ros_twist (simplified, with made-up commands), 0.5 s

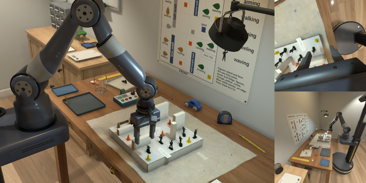R 384 -296 153, -1 0 -100, -100 5 1, 61. Base. Camera -243 -1059 861, 54 71 -45, 80 -60 2

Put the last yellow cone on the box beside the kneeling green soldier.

twist: {linear: {x: -0.023, y: 0.021, z: 0.106}, angular: {x: 0.00, y: 0.00, z: 0.00}}
gripper: {position: 0.092}
cmd_vel: {linear: {x: 0.000, y: 0.000}, angular: {z: 0.000}}
